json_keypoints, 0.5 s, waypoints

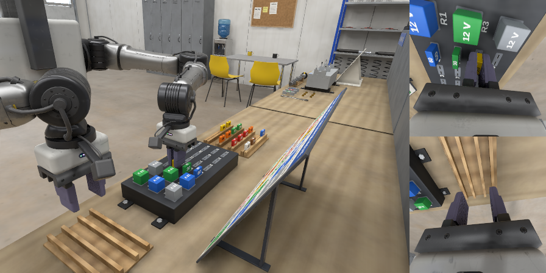R 564 -197 134, 0 0 -100, 0 -100 0, 40. L 546 81 69, 0 0 -100, -100 -1 0, 8. Base. Camera 928 -386 409, -49 77 -41, 84 55 3
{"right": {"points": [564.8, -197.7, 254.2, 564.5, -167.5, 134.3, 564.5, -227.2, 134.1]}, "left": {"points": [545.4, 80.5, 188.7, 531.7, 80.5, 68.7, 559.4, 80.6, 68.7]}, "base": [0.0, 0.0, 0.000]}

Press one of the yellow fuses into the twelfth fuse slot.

{"right": {"points": [564.9, -198.0, 254.4, 564.5, -167.8, 134.4, 564.5, -227.5, 134.3]}, "left": {"points": [544.5, 80.6, 169.2, 534.7, 80.6, 49.2, 554.7, 80.7, 49.2]}, "base": [-0.1, 0.0, 0.000]}
